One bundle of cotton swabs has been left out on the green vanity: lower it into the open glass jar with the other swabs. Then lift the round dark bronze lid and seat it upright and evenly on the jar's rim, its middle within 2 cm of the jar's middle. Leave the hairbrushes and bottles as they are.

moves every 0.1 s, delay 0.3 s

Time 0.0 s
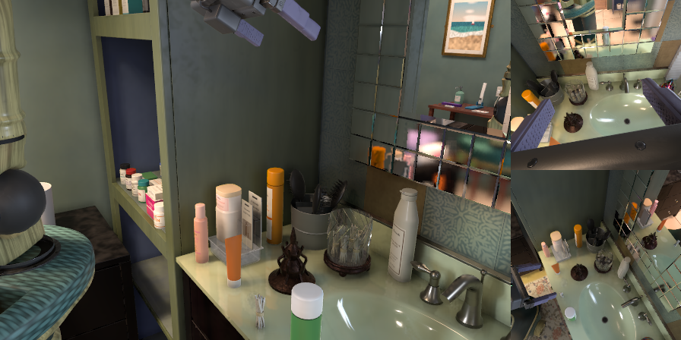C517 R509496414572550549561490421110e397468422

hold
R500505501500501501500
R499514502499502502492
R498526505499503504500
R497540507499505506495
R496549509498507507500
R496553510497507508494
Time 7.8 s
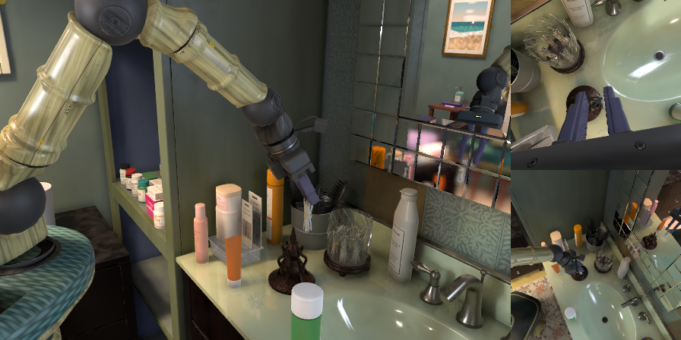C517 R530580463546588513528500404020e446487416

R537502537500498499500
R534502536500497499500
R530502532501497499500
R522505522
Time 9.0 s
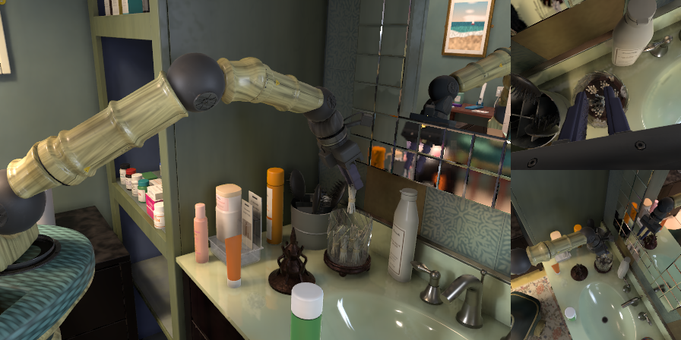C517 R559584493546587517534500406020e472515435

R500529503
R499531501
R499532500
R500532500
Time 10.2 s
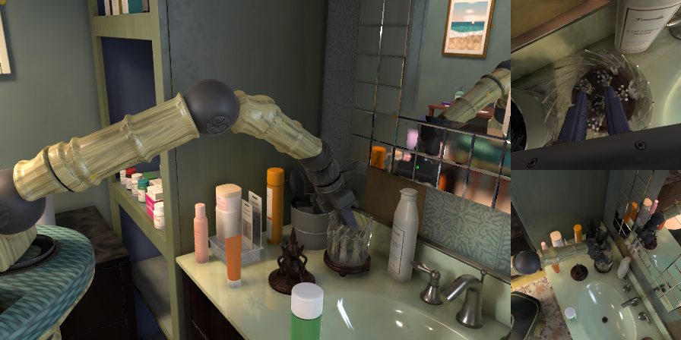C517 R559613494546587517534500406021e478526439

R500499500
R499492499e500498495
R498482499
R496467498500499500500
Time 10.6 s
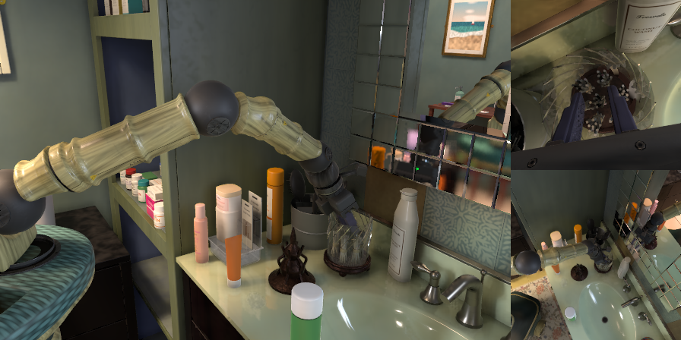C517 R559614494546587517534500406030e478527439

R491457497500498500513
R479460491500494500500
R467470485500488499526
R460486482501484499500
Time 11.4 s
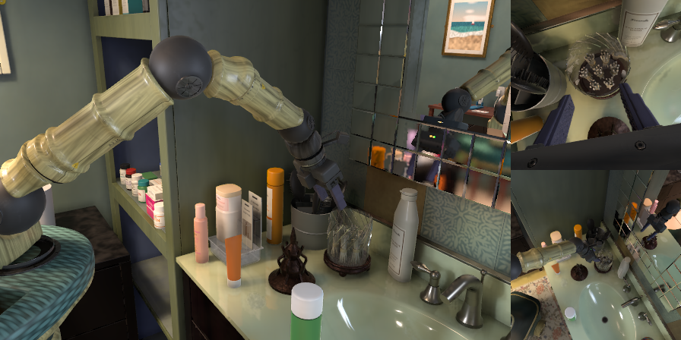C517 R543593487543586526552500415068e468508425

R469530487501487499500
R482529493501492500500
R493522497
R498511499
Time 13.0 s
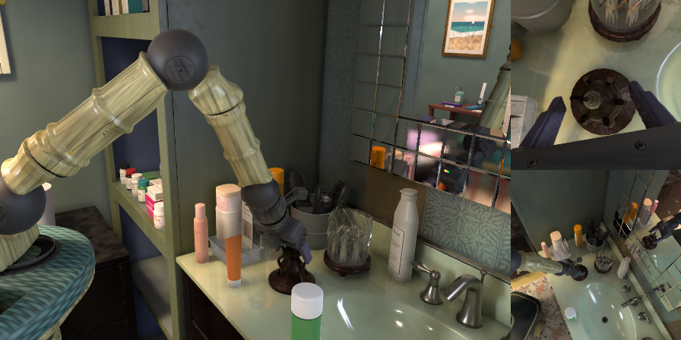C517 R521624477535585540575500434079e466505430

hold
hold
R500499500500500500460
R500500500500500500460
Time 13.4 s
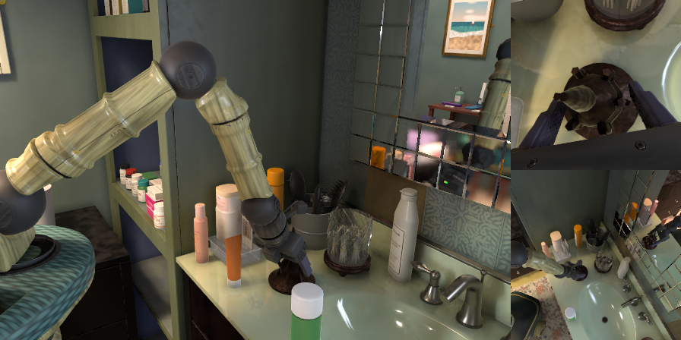C517 R521630477535585540575500434079e469510439

R500500500500500500460
R500500500500500500460
R500499500500500500490
R500493500500500500490e497495499
R500486501500500500490e494490497
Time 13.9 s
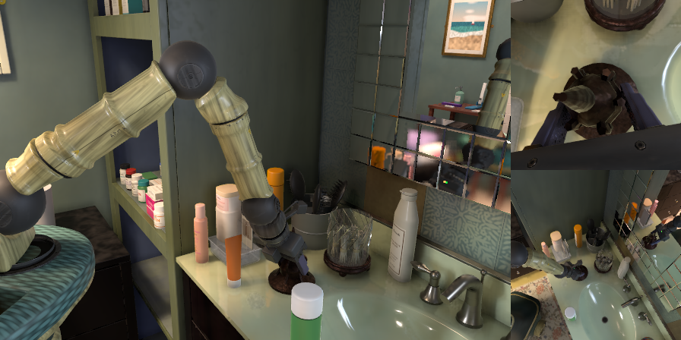C517 R521630477535585540575500434060e469510439

R500476501e491485487
R500469500e491485471
R502468500e492486468
R502472500e488485492
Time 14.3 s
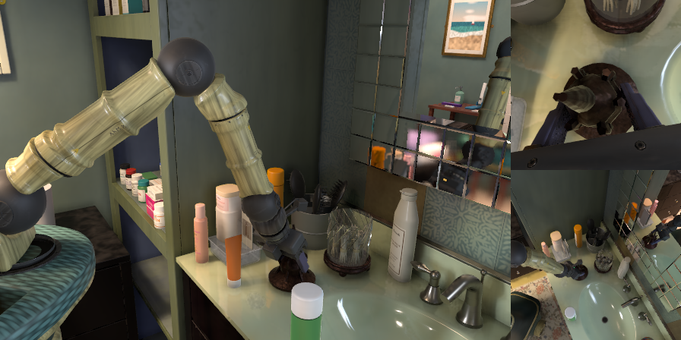C517 R521628477535585540575500434060e468508438

R501478501e485484515
R500481502e484485521
R501480500e485487518
R501476499e483486516
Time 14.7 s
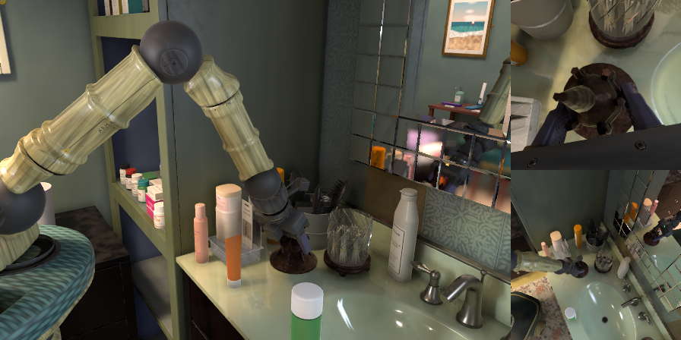C517 R522615477535585540575500434060e463501430

R501465500e476482521
R504456502500501500500e471481524
R513456506500505500500e477487524
R525464511500509500500e487497525
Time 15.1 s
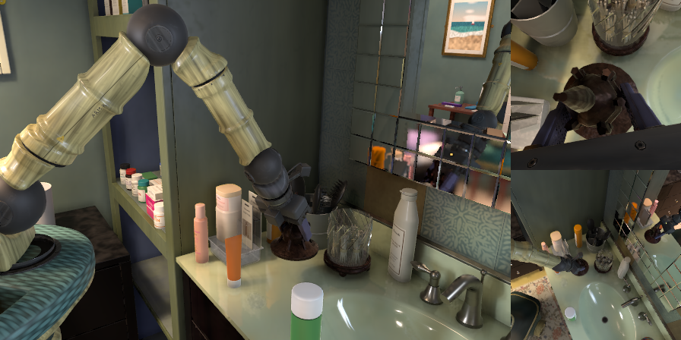C517 R523606478535585540575500434060e456495438

R536480516500513500500e501510530
R541494519500516500500e510522535
R543500520500517500500e514528537
R543502518500517500500
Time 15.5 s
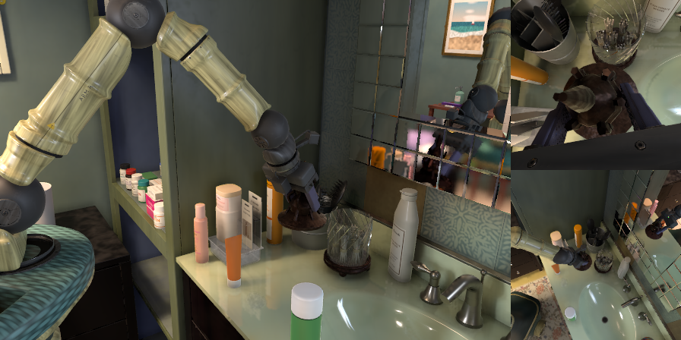C517 R529589480538585538571500429060e446489449

R541502517500516499500
R535503515500514499500
R524506511501510499500
R514508505501506499500
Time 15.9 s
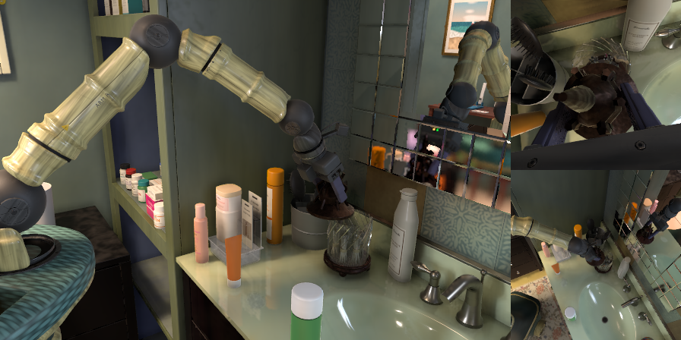C517 R547588489545585527551500414060e452501465

R506504501
R501500500
hold
hold
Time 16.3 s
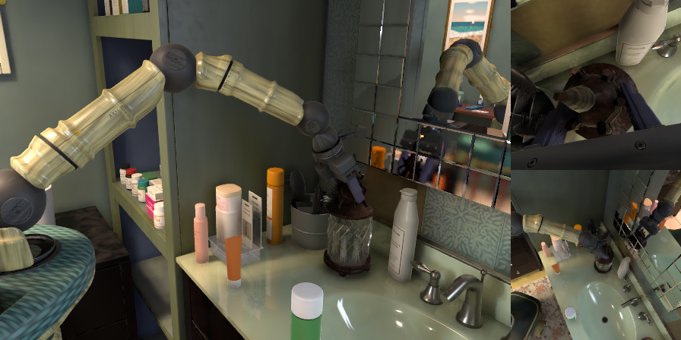C517 R559591494549585520538500407060e457513474

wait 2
R499502499
R498505499
R498506499
R498505500
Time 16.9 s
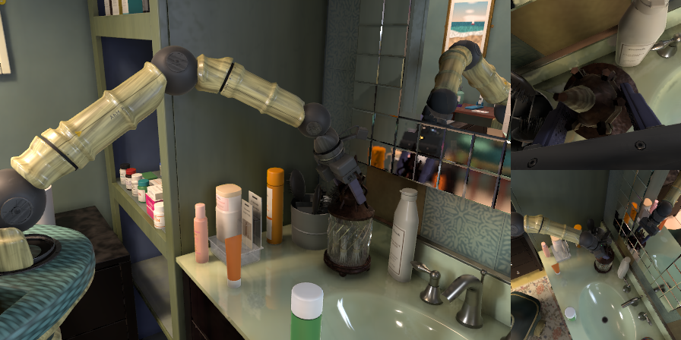C517 R559591494549585520537500407060e457514474

R499504500
R500504500500500500524
hold
hold
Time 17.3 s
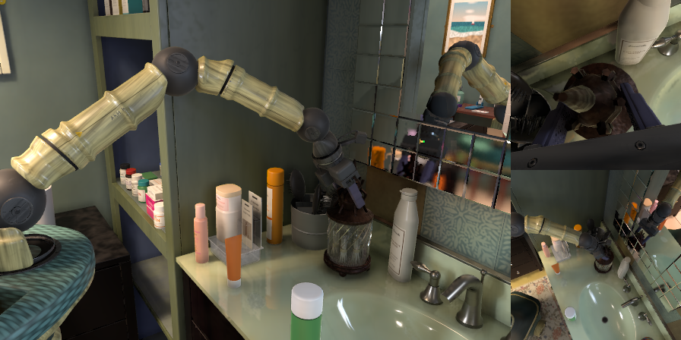C517 R558594494549585520537500407060e457514474

hold
R499499499
R495496497
R489491496
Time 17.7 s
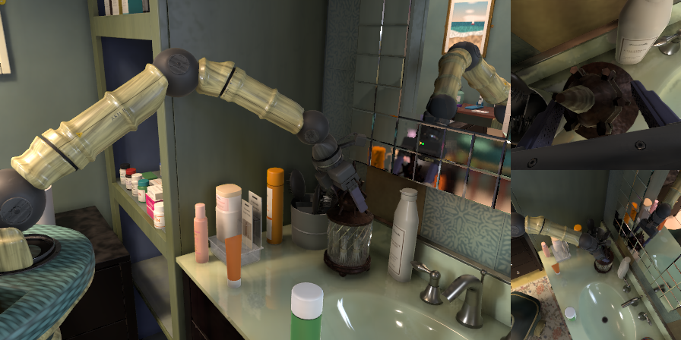C517 R559595494549585520537500407084e457515474

R481483493
R474477489500500500503
R468473487
R466473486
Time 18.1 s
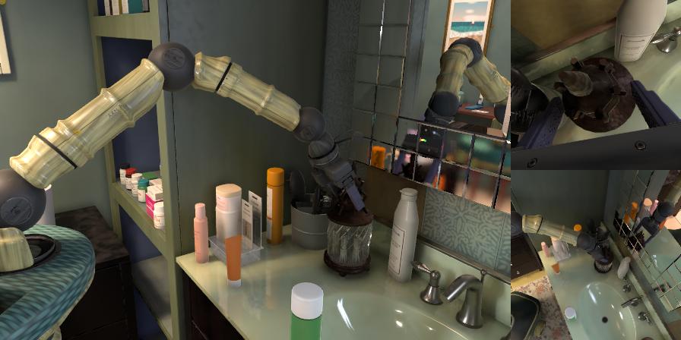C517 R555592492549585520537500407084e455512474

R467474487
R470477488
R478483491
R486490494
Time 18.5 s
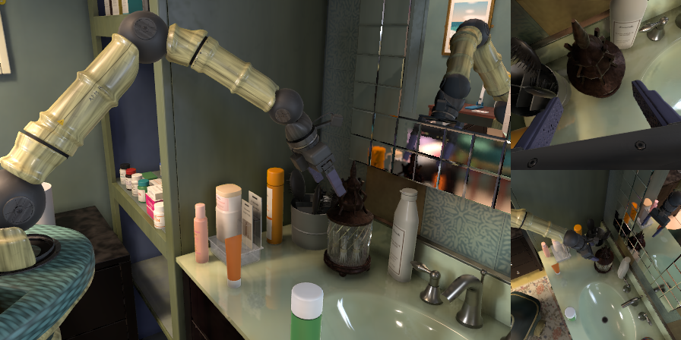C517 R541581487550585520537500407087e444497470

R494496497
hold
hold
R500499500
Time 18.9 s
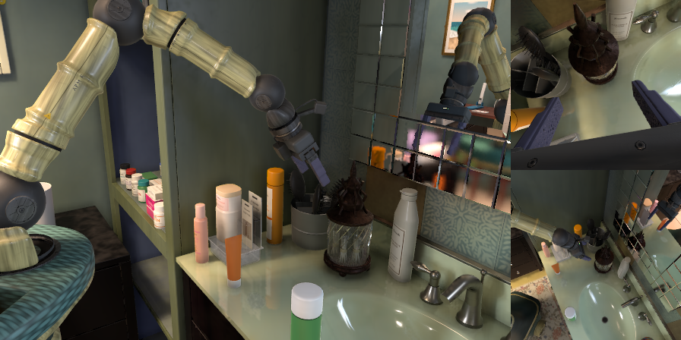C517 R533574483550585520537500407087e434489466

hold
hold
R500500500
hold
hold
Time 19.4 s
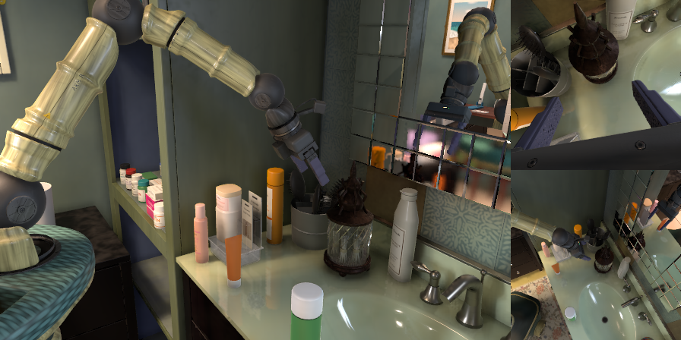C517 R533574483549585520537500407087e434488466

hold
hold
hold
hold
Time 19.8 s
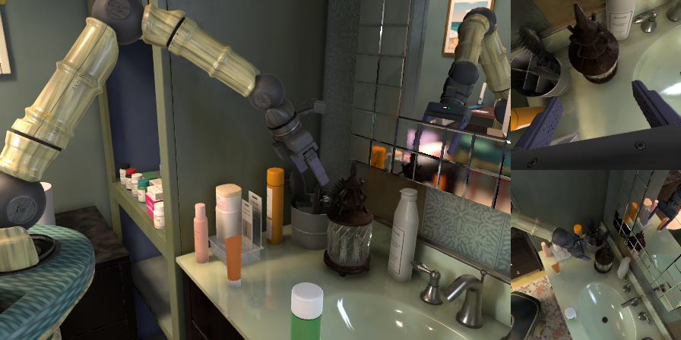C517 R533574483549585520537500407087e434488466

hold
hold
hold
hold
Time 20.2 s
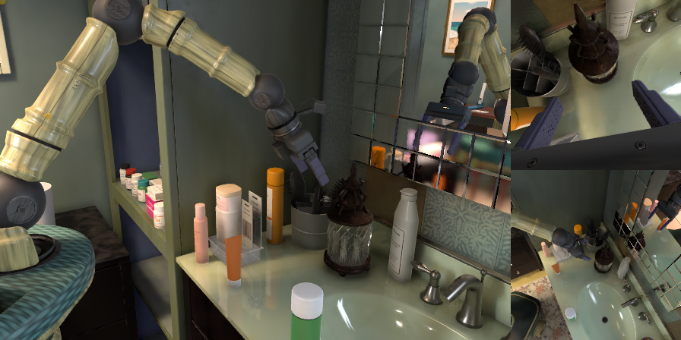C517 R533574483549585520537500407087e434488466

done
